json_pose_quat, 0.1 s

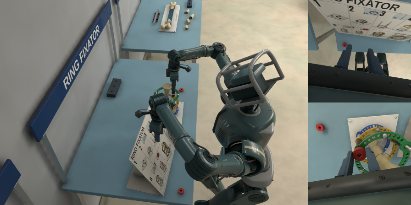R 407 -335 181, 1 0 -100, -18 98 0, 29. L 411 160 302, 0 0 -100, -16 -99 -1, 36. Base. Camera 270 914 1245, 15 -71 -69, -98 -18 -3
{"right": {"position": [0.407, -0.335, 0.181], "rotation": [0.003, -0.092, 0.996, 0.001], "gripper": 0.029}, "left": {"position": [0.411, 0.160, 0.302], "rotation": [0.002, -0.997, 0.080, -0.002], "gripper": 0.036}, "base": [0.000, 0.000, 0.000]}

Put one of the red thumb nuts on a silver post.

{"right": {"position": [0.407, -0.335, 0.175], "gripper": 0.000}, "left": {"position": [0.411, 0.159, 0.302]}}
